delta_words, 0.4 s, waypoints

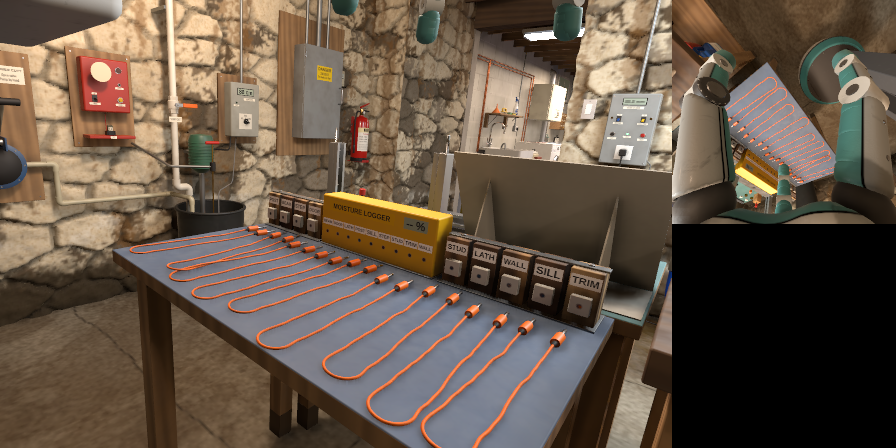R 92 -84 286, 0 100 0, -74 0 68, 158, tips 0 -90 147, 85 -28 147, 53 73 147, -53 73 147, -85 -28 147. Base. Camera 1074, 1 24 97, 100 -6 0

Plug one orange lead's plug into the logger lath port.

R down 103
